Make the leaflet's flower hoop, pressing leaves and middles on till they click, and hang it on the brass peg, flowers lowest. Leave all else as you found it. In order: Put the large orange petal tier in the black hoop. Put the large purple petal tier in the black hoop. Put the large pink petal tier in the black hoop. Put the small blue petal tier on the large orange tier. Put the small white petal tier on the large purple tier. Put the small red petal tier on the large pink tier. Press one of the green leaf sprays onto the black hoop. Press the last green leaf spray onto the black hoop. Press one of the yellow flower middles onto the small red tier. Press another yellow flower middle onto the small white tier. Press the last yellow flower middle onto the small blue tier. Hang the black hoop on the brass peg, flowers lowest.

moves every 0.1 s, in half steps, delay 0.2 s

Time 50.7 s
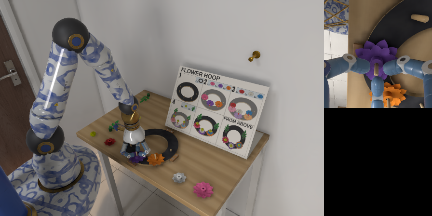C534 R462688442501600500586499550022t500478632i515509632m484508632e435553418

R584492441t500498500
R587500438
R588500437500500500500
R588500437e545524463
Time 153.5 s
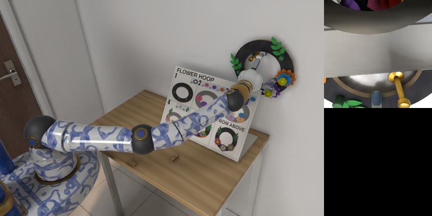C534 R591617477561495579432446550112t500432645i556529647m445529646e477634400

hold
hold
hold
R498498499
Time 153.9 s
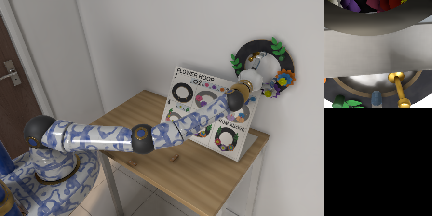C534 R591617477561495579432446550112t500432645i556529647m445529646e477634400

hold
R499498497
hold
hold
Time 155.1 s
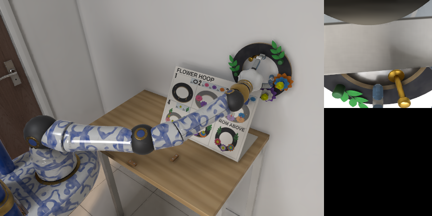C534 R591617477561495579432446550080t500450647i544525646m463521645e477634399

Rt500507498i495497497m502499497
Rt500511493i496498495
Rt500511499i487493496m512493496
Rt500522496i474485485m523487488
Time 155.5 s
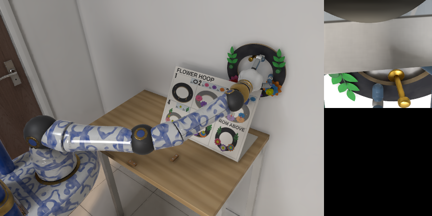C534 R591617477561495579432446550064t500457644i534520642m467519639e477634399

Rt500501497i501500499m498501500
Rt500504496i499499499m500501500
Rt500492496i514508504m487508504
R498500499t500495499i509505502m492505502
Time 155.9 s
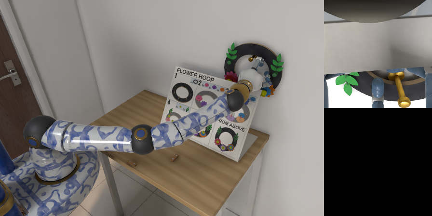C534 R591617477561495579432446550043t500468640i524514637m476514636e477634399

R494500495m493504502
R490498488t500498500
R490498486
R482498479e493514465
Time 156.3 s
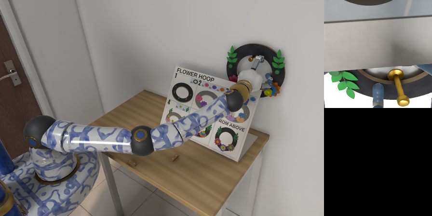C534 R590617475562495579432446550058t500463639i532518638m468519638e476635397

R471498465
R461496450497498501500t500499500
R450496440493498505500t500499501
R447494441486498510500
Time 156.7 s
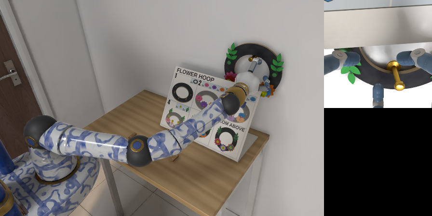C534 R585617470562496579432446550058t500463638i532518638m468519639e474637389

R456494450477498518500
R465496459475498523500
R468496463472498524500
R469496464473498522500
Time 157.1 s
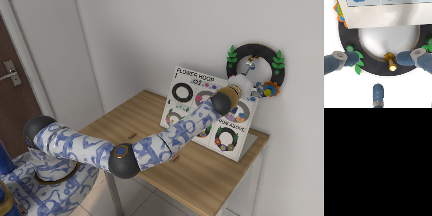C534 R575617458561511578437446556059t500462639i533519639m468519639e468627371

R471494465474498520500
R476496472476498519500
R482496477483500516500
R489498487488500510500
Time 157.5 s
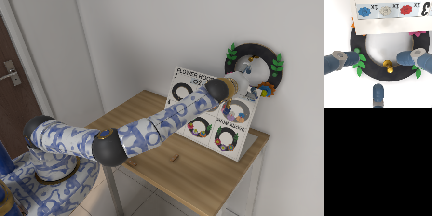C534 R569617450557534574445449566059t500462639i533518639m468519639e462610366

hold
hold
R500500500
hold
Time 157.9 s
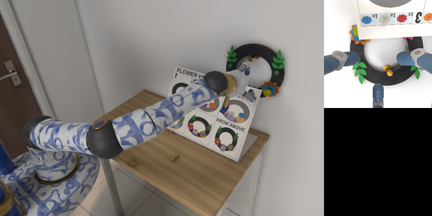C534 R567617448555543572448450570059t500462639i533519639m468519639e460603366

hold
hold
hold
hold
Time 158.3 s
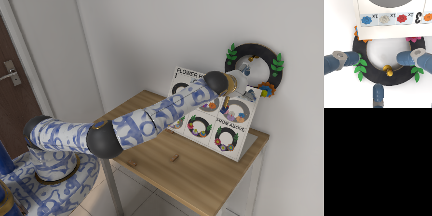C534 R567617448555543572448450570059t500462639i533519639m468519639e461603366

hold
hold
hold
hold
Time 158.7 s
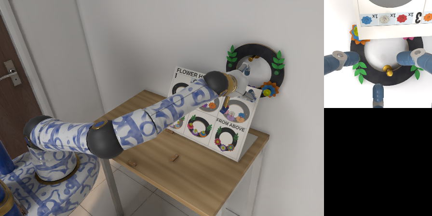C534 R567617448555543572448450570059t500462639i533519639m468519639e461604366

hold
hold
hold
hold
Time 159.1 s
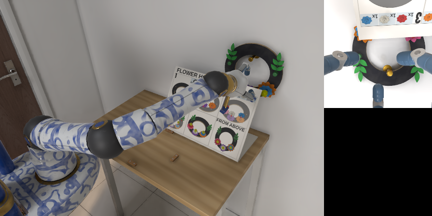C534 R567617448555543572448450570059t500462639i533519639m468519639e461604366

hold
hold
hold
hold
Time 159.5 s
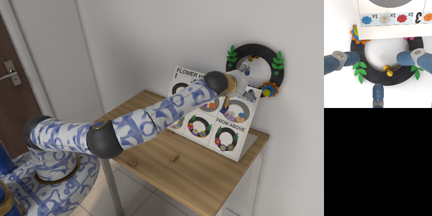C534 R567617448555543572448450570059t500462639i533519639m468519639e461604366

hold
hold
hold
hold
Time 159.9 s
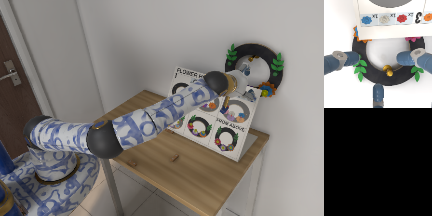C534 R567617448555543572448450570059t500462639i533519639m468519639e461604366

hold
hold
hold
hold
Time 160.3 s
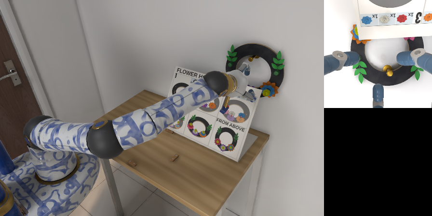C534 R567617448555543572448450570059t500462639i533519639m468519639e461604366

hold
hold
hold
hold
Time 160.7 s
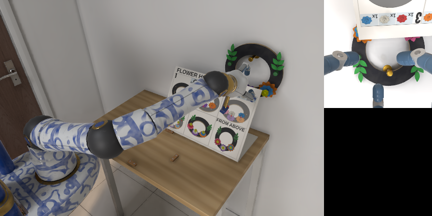C534 R567617448555543572448450570059t500462639i533519639m468519639e461604366

hold
hold
hold
hold
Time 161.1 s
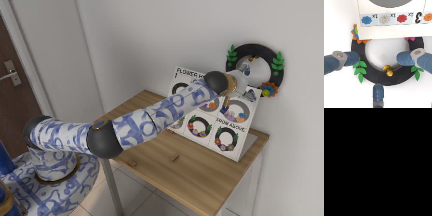C534 R567617448555543572448450570059t500462639i533519639m468519639e461604366

hold
hold
hold
hold
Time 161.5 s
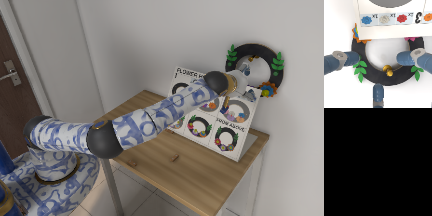C534 R567617448555543572448450570059t500462639i533519639m468519639e461604366

hold
hold
hold
hold
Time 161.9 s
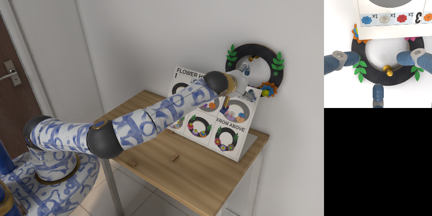C534 R567617448555543572448450570059t500462639i533519639m468519639e461604366

hold
hold
hold
hold
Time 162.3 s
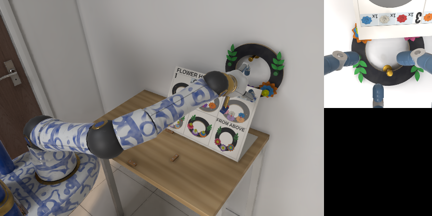C534 R567617448555543572448450570059t500462639i533519639m468519639e461604366

hold
hold
hold
hold
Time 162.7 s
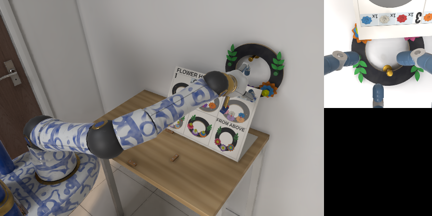C534 R567617448555543572448450570059t500462639i533519639m468519639e461604366

hold
hold
hold
hold
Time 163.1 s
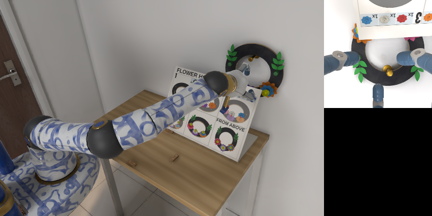C534 R567617448555543572448450570059t500462639i533519639m468519639e461604366

hold
hold
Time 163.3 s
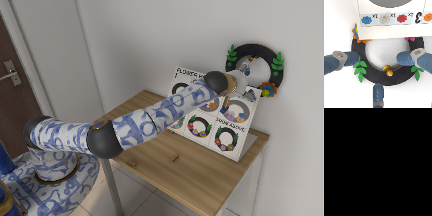C534 R567617448555543572448450570059t500462639i533519639m468519639e461604366

hold
hold
hold
hold
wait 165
done
